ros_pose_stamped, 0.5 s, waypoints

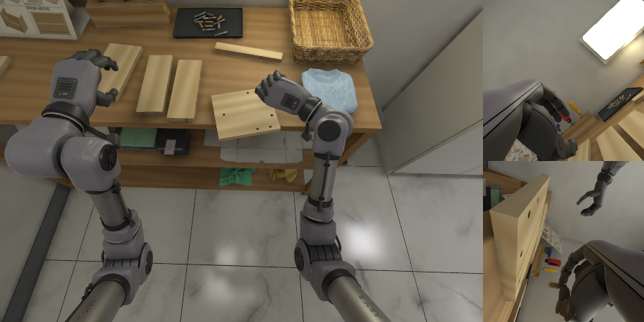R 663 -76 861, 94 23 -24, -15 94 32, 0, tips 14 37 108, 21 53 109, 5 45 65, -12 42 57, -28 40 52. L 581 293 951, 74 4 -68, -68 9 -73, 37, tips 15 -21 124, 23 -73 125, 5 -73 125, -13 -73 121, -33 -73 110. Base. Head 0 66. Camera 220 0 1310, 41 0 -91, 0 -100 0
right_pose: {position: {x: 0.6634, y: -0.0757, z: 0.8611}, orientation: {x: 0.038, y: 0.786, z: 0.174, w: 0.592}}
right_gripper: {position: 0.0000}
right_thumb: {thumb_x: 0.0144, thumb_y: 0.0373, thumb_z: 0.1078}
right_index: {index_x: 0.0214, index_y: 0.0535, index_z: 0.1094}
right_middle: {middle_x: 0.0050, middle_y: 0.0446, middle_z: 0.0648}
right_ring: {ring_x: -0.0117, ring_y: 0.0419, ring_z: 0.0573}
right_little: {little_x: -0.0276, little_y: 0.0398, little_z: 0.0522}
left_pose: {position: {x: 0.5808, y: 0.2928, z: 0.9507}, orientation: {x: -0.623, y: 0.671, z: -0.257, w: 0.310}}
left_gripper: {position: 0.0367}
left_thumb: {thumb_x: 0.0148, thumb_y: -0.0209, thumb_z: 0.1237}
left_index: {index_x: 0.0228, index_y: -0.0725, index_z: 0.1251}
left_middle: {middle_x: 0.0050, middle_y: -0.0725, middle_z: 0.1248}
left_ring: {ring_x: -0.0131, ring_y: -0.0726, ring_z: 0.1215}
left_little: {little_x: -0.0334, little_y: -0.0727, little_z: 0.1097}
base: {forward: 0.0000, left: 0.0000, turn_left: 0.000}
head: {pan: 0.000, tilt: 1.150}

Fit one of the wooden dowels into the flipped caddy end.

right_pose: {position: {x: 0.6633, y: -0.0775, z: 0.8331}, orientation: {x: 0.039, y: 0.749, z: 0.187, w: 0.635}}
right_thumb: {thumb_x: 0.0153, thumb_y: 0.0408, thumb_z: 0.1063}
right_index: {index_x: 0.0214, index_y: 0.0495, index_z: 0.1071}
right_middle: {middle_x: 0.0050, middle_y: 0.0447, middle_z: 0.0648}
right_ring: {ring_x: -0.0115, ring_y: 0.0412, ring_z: 0.0578}
right_little: {little_x: -0.0274, little_y: 0.0398, little_z: 0.0521}
left_gripper: {position: 0.0366}
left_thumb: {thumb_x: 0.0148, thumb_y: -0.0210, thumb_z: 0.1238}
left_index: {index_x: 0.0228, index_y: -0.0728, index_z: 0.1251}
left_middle: {middle_x: 0.0050, middle_y: -0.0722, middle_z: 0.1248}
left_ring: {ring_x: -0.0132, ring_y: -0.0731, ring_z: 0.1220}
left_little: {little_x: -0.0334, little_y: -0.0728, little_z: 0.1097}
base: {forward: 0.0001, left: -0.0001, turn_left: 0.000}
